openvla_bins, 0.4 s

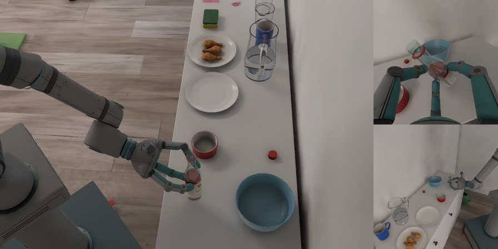R 12 149 1063, 92 39 6, -40 91 14, 49, tips 0 -32 177, 37 21 179, -25 14 177. Camera 1868, -7 -58 -81

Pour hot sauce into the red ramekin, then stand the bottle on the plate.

143 117 134 94 96 99 48 129 127 128 128 127 127 128 128 128
